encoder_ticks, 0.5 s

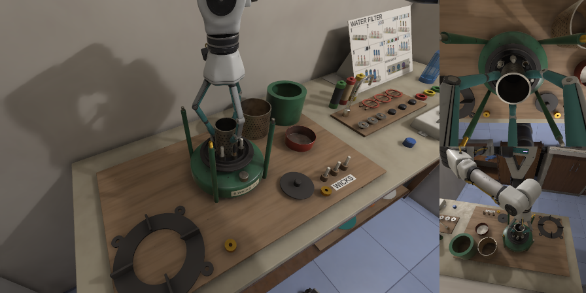R joints 109 13 -103 76 -74 85 1, 558 67 968, 0 0 -100, -50 -87 0, 54, tips 0 -32 199, 30 17 199, -29 17 199. Torso joints 304. Camera 182 271 1322, 65 -32 -69, -48 -88 -5
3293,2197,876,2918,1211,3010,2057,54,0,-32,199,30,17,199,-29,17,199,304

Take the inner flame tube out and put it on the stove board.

3342,2196,908,2897,1247,3070,2046,39,0,-19,196,10,5,194,-9,5,194,305
